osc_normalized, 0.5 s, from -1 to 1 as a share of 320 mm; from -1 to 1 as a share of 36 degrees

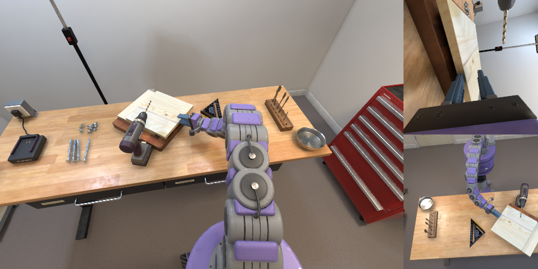R 757 -36 989, 76 62 -21, 16 14 98, 32. Base. Camera 46 111 1734, 59 -22 -78, -35 -94 0

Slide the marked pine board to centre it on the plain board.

[0.134, 0.111, -0.001, 0.000, 0.000, 0.000, 0.31, 0.000, 0.000, 0.000]
